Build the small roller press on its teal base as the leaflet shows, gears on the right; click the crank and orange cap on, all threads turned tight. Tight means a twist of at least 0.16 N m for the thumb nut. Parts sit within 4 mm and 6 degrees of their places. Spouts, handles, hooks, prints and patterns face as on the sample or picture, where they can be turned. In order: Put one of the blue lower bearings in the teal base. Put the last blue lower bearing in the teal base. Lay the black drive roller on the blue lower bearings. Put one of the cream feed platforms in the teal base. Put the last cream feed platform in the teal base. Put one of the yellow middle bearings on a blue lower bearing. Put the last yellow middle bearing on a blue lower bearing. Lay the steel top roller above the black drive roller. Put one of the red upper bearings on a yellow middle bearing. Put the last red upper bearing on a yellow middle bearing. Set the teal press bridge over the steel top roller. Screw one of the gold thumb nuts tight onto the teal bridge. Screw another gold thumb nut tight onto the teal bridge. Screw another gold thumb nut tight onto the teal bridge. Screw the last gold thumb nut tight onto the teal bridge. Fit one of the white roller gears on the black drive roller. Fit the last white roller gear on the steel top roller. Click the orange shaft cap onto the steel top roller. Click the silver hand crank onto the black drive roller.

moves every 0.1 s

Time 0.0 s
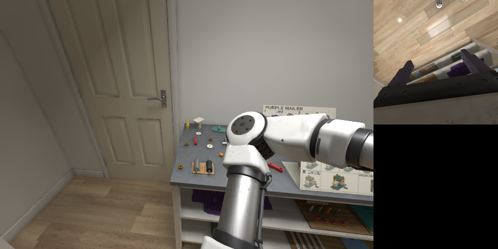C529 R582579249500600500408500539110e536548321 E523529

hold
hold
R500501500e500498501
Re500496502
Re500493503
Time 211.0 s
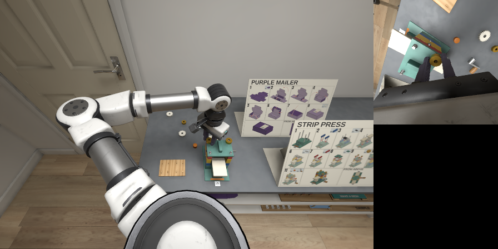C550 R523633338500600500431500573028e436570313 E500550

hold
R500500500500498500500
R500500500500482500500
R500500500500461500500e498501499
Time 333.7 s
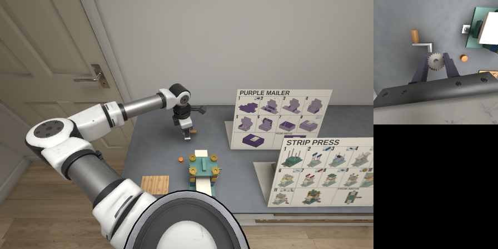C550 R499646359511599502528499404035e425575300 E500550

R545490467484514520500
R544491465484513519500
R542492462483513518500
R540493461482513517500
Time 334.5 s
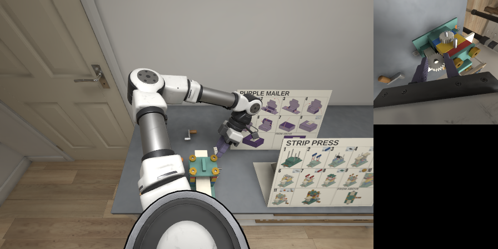C550 R532640326455580460501455411035e472563334 E500550

R524499463484508510500e552491511
R519501468486507508500e545499508
R511506474490504506500e528507505
R504510480494502503500
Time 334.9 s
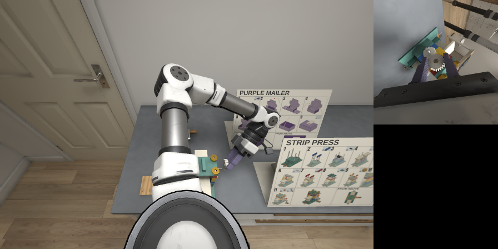C550 R539641313442566451499440420035e491562338 E500550

R500508489
hold
R500500499500500500500
R500500500
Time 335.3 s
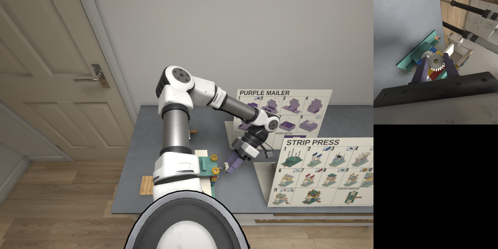C550 R539642311442565451499439421035e492564338 E500550

hold
R498502500499500501500
R496503500
R495503500498499501500
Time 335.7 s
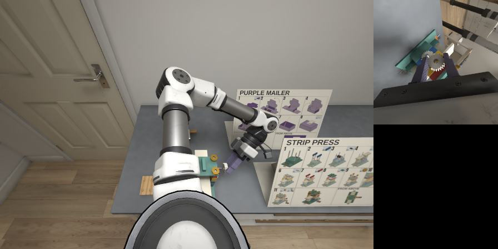C550 R538643311442564450500438421035e491565338 E500550

R495502500
R495501500
R494500500
R494500500
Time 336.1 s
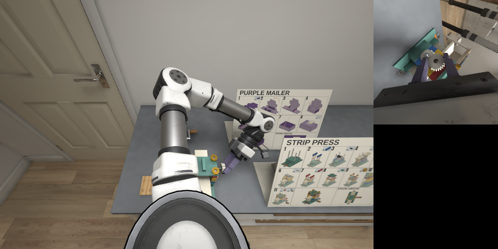C550 R535644311442563449501437422035e489565338 E500550

R494500500
R494500500
R494500500
R494500500
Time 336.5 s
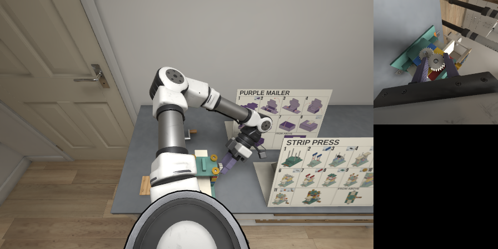C550 R533644311442563449501437422035e487565338 E500550

R494500500
R494500500
R494500500
R495500500
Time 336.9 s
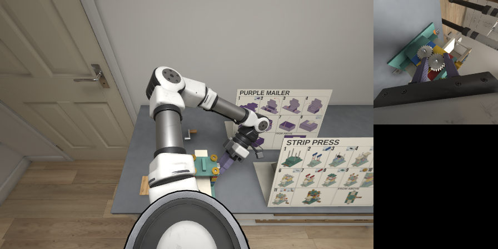C550 R530644311442563449500437422035e485564337 E500550

R497500500
hold
hold
R499500500500500500515
hold
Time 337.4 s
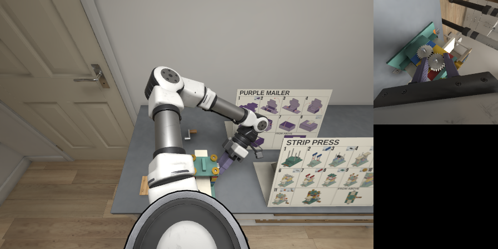C550 R530644311442563449500437422035e484564337 E500550

hold
hold
hold
hold
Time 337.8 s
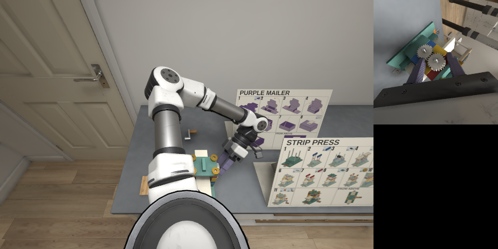C550 R530644311442563449500437422050e484564337 E500550

hold
hold
R507492506
R511483514501500499496
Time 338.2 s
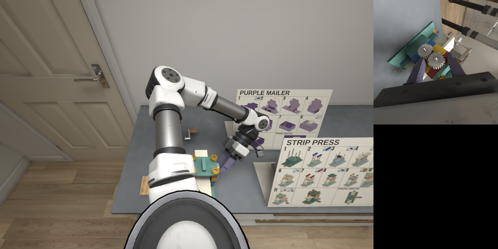C550 R532641313442563449500437422050e485564337 E500550

R507475524504497493500
R497470532507494487500
R489465537509492483500
R485464540511491480500
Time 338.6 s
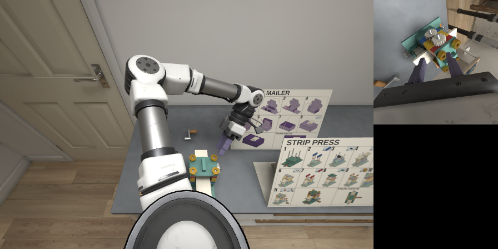C550 R530628326461579452496447416046e474554333 E500550

R481465541512490479500
R476467540512490478500
R470472536512490478500
R464478532512490478500
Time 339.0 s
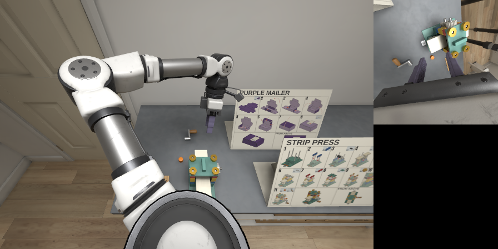C550 R519615343496593464495464407046e449548318 E500550

R463487523510491481500
R464497515508492483500
R463509507509491482500
R460519501510490478500
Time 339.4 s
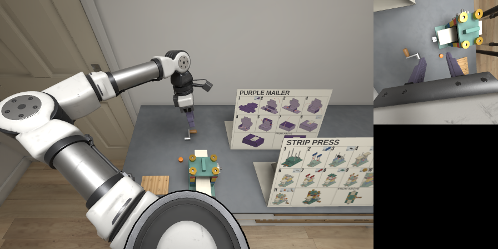C550 R503615348526594479500478402046e427555299 E500550

R463531492511489476500e453549430
R470540485511489476500e463559426
R477545480510489477500
R482546477509490478500
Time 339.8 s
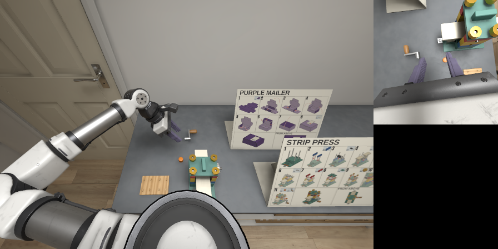C550 R491632342559581500510492401046e411580268 E500550

R484545476509491479500
R486542478509491481500
R489534482507493485500
R492524487504495489500
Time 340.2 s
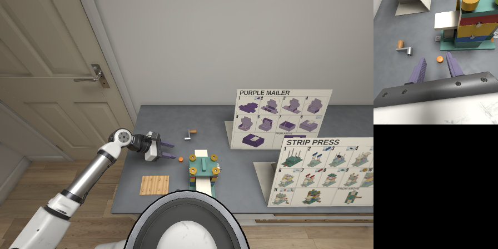C550 R486648333577562516520500402046e414606240 E500550

R496513493502498494500
hold
hold
R499500500
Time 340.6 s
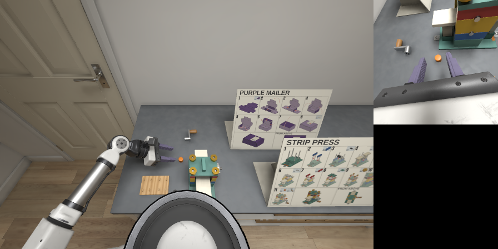C550 R485650332579559518521500402046e416610235 E500550

R500501500
R504508501
R509515502499499500500
R513520503
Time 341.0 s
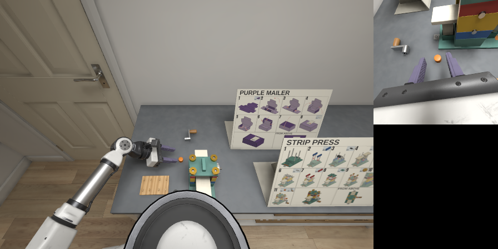C550 R488654333579559518522500403046e417612236 E500550

R513522503
R513522503
R511521502
R509519502
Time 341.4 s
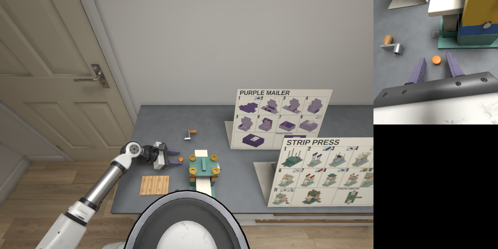C550 R492662334579559518522499403046e418616238 E500550

R508516501
R505509501
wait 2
R501502501500500500460
R501503501500500500460
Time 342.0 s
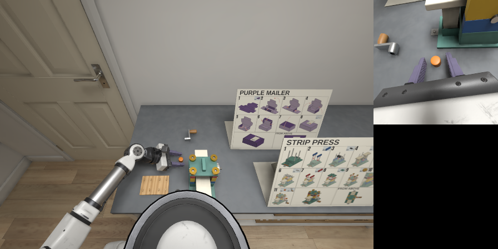C550 R495666334579559518522500403046e419618240 E500550

R502503501500500500460
hold
R501503501499500501460
R501503500499500501470
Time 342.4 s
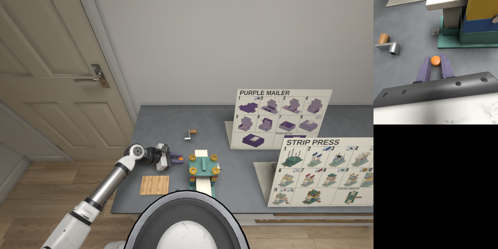C550 R495666335579559518523500403021e419618240 E500550

hold
hold
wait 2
R497493498
R492481498499501501500
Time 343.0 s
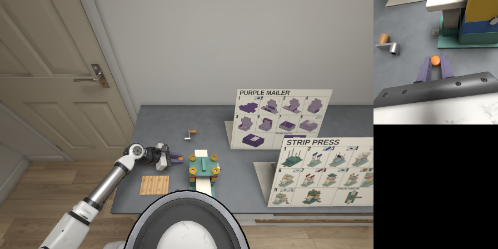C550 R494664334578559518523500403021e419617239 E500550

R488468501498502503500
R491462506497504506500
R503465518493507514500
R517471529489511521500
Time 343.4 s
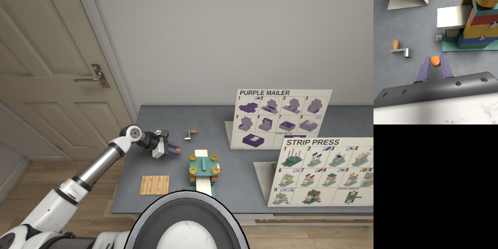C550 R493650339569572507515495401021e413604249 E500550

R529476533487514526500
R536479529486515528500
R543484517486515529500
R546490505487515528500
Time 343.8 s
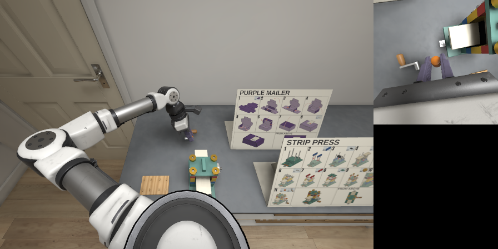C550 R508642349533592478499477403021e421578295 E500550

R542495496488513524500
R537498490489511520500
R538499481488512521500
R540499472486513524500
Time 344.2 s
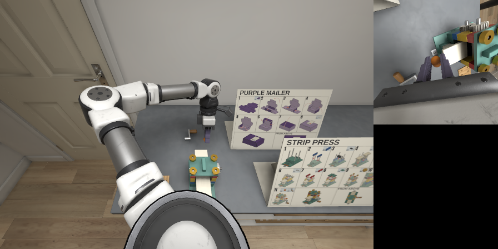C550 R525641343497591459493458409021e446568321 E500550

R538498465485514525500
R531497460485513524500
R523496460487511521500
R518497462489510518500e556496515
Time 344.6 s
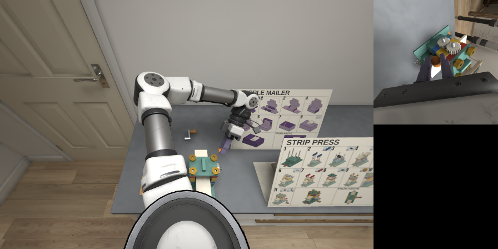C550 R536640327460574446495439421021e475567335 E500550

R515498463489509516500e553491510
R513500464490508515500e551490506
R508505470493505511500e535497503
R502509478496503506500
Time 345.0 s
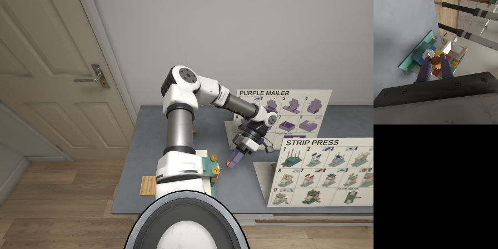C550 R540641313441557443500430429021e495564338 E500550

R499507488
hold
R500500500
R500500500
hold
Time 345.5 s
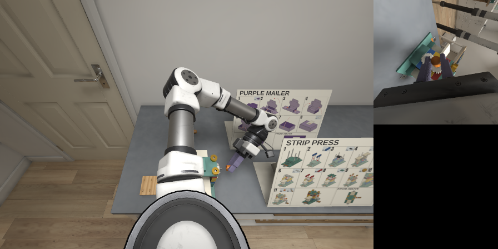C550 R540643311441556443500429430021e497566339 E500550

R498501500
R495502500
R494502500
R495502500
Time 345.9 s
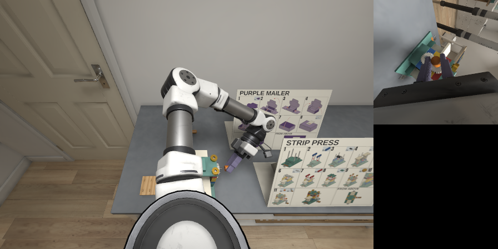C550 R539643311441556443500429430021e495566339 E500550

R495502500
R494502500
R494501500
R494500500
